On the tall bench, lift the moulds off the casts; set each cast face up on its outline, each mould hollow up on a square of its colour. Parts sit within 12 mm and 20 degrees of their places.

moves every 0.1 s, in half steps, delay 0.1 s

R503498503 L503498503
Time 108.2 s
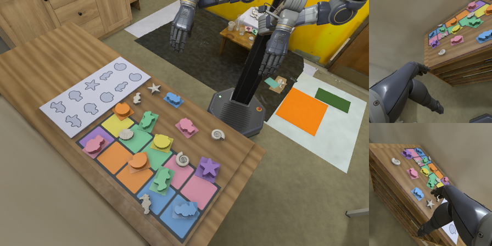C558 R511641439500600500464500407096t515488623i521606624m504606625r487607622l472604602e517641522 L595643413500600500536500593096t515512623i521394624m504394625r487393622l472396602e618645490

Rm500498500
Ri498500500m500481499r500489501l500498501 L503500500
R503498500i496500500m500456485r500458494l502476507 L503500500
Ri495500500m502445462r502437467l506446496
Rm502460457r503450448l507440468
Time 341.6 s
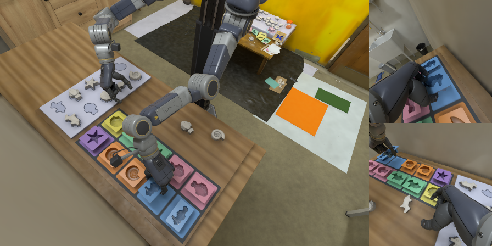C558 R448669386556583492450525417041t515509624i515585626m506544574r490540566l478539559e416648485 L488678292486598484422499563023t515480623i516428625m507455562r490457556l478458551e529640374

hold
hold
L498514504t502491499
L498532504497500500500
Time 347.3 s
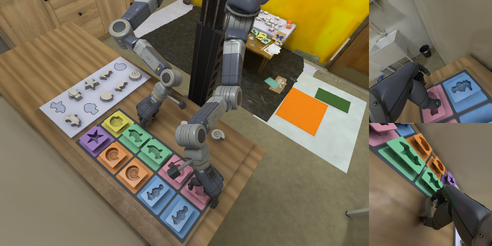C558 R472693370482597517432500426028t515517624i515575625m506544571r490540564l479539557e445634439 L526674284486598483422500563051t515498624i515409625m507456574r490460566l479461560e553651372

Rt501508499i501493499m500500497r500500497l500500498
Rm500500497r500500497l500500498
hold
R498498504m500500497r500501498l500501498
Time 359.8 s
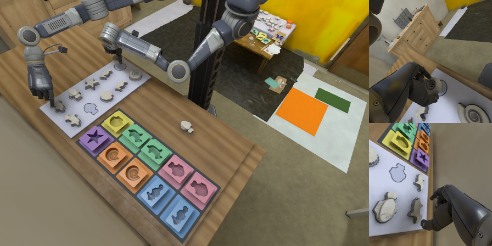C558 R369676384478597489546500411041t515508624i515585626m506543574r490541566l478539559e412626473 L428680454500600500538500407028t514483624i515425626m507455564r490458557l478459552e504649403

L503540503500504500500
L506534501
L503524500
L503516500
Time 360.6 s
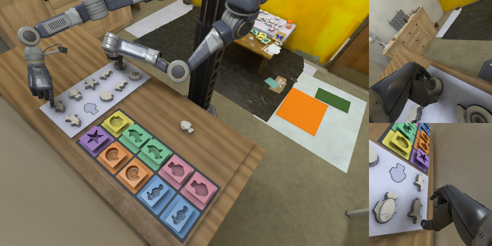C558 R369677384478597489546500411041t515508624i515585626m506543574r490541566l478539559e412626473 L428689454501600500536500407028t514483624i515425626m507455564r490458557l478459552e505651405

hold
hold
R506498501 L504496499
hold
hold
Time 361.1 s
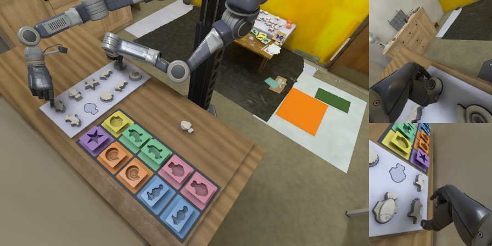C558 R369677384478597489546500411041t515508624i515585626m506543574r490541566l478539559e412626473 L428689454501600500536500407028t514483624i515425626m507455564r490458557l478459552e506651404

hold
L503500500t501496500i501504500
L503502500t500501500i500501500
Lt500502500i500499500
Lt500503500i500497500
Lt500503500i500496500
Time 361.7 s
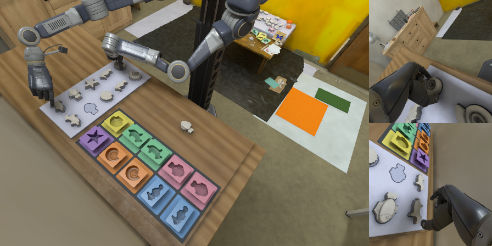C558 R369677384478597489546500411041t515508624i515585626m506543574r490541566l478539559e412626473 L428690454501600500536500407031t514485624i515423626m507455564r490458557l478459552e506652404

Lt500507500i500492500m500501503r500500502l500500502
Li500493500m500501505l500500503
Lm500501507r500502506l500502505
Lm500500506
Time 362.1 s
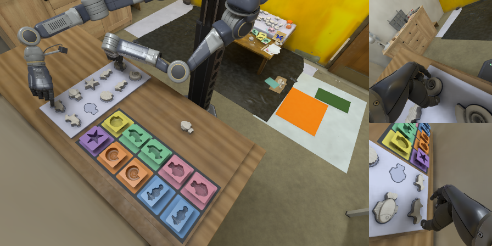C558 R369677384478597489546500411041t515508624i515585626m506543574r490541566l478539559e412626473 L428690454501600500536500407041t514492624i515415626m507456569r490458560l478459555e506652404

L503490500t501500500m500500505r500500503l500500502
L503480500r500500502l501500502
L503466500r500500502
L506456498500498500500
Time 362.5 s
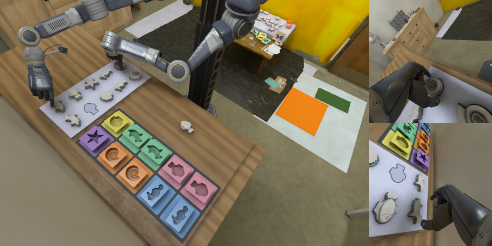C558 R369677384478597489546500411041t515508624i515585626m506543574r490541566l478539559e412626473 L428686454501600500536500407041t515492624i515415626m507456574r490459564l479460559e505650404

L514454489500490500500r500500502
L525458477500482500500t500499500i500499500
R506496501 L540470463500474500500t499500500i500500499
L554484449500468500500t499500500e558528454
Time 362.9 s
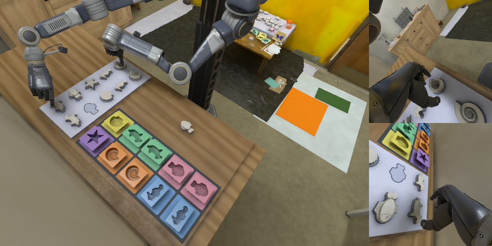C558 R369677384478597489546500411041t515508624i515585626m506543574r490541566l478539559e412626473 L432677449500600500548500412041t515491624i515415626m507456574r490459566l479460559e510652398

L565496437500464500500t500501500
L572502429500464500500
L573504428500464500500
L573504428499466498500i500500501
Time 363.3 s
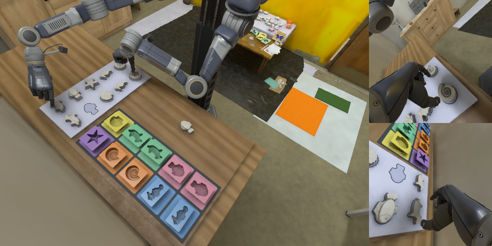C558 R369676383478597489546500411041t515508624i515585626m506543574r490541566l478539559e412626473 L447677434500600501570501428042t515492624i515415625m507456574r490459566l479460559e528661390

L575504427499466498500
L573504425499466498500e584536496
L573506425499466498500e582532503
L573506425499464498500t500499500
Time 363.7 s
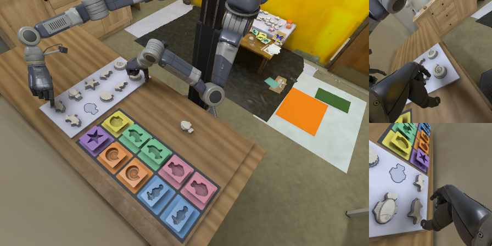C558 R369676384478597489546500411041t515508624i515585626m506543574r490541566l478539559e412626473 L462678418500600500586501449042t515492624i515415626m507456574r490459566l479460559e546670390

L575506427499464498500
L575504427499466498500
L572504427499466498500
L572506427499466498500
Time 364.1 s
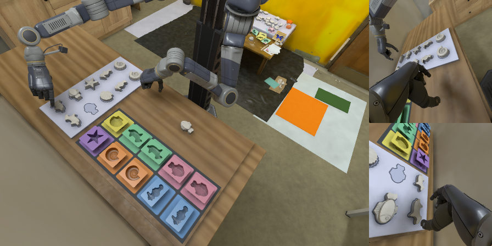C558 R369676384478597489546500411041t515508624i515585626m506543574r490541566l478539559e412626473 L478679402499600500597501475041t515492624i515415626m507456574r490459566l479460559e562677398

L573506425499466498500
L573506425499464498500e540516537
L573506425500464500500
L573506428502466499500
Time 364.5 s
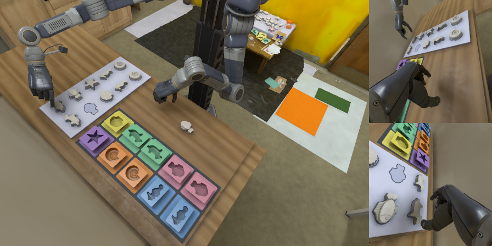C558 R369676383478597489546500411041t515508624i515585626m506543574r490541566l478539559e412626473 L494681385499600500600501501041t515492624i515415626m507456574r490459566l479460559e571681408

L573504428500466497500
L570504428499466498500
L565504435499464498500
L557504444499466498500
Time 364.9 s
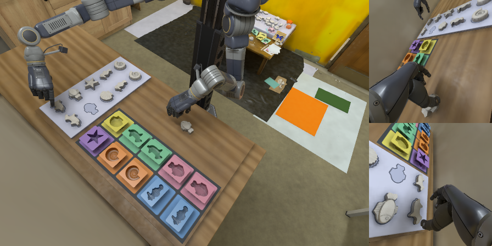C558 R370676383478597489546500411041t515508624i515585626m506543574r490541566l478539559e412626473 L509682370500600500596500528041t515492624i515415626m507456574r490459566l479460559e574683414

L543502458500470500500
L529502472500478500500
L516500487499488498500
hold
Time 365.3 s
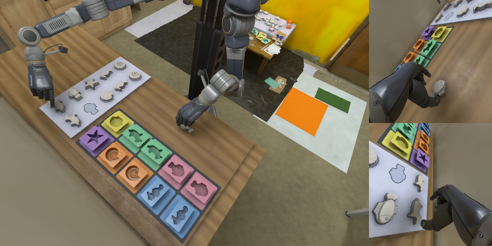C558 R370676383478597489546500411041t515508624i515585626m506543574r490541566l478539559e412626473 L516682363500600500590500544041t515492624i515415626m507456574r490459566l479460559e574684415

hold
hold
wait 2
L500500503
hold
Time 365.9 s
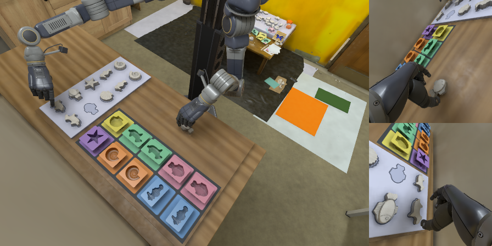C558 R370676383478597489546500411041t515508624i515585626m506543574r490541566l478539559e412626473 L516682363500600500590500544041t515491624i515415626m507456574r490459566l479460559e574684415

hold
hold
L500512503
L498524504
L500534503
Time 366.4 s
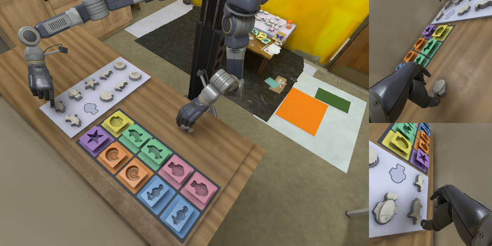C558 R370676383478597489546500411041t515508624i515585626m506543574r490541566l478539559e412626473 L515684363500600500590500543041t515491624i515415626m507456574r490459566l479460559e573684418

L501538502
L501532502
L501522502t500496500i500502500
L503512500t500488500i500510500
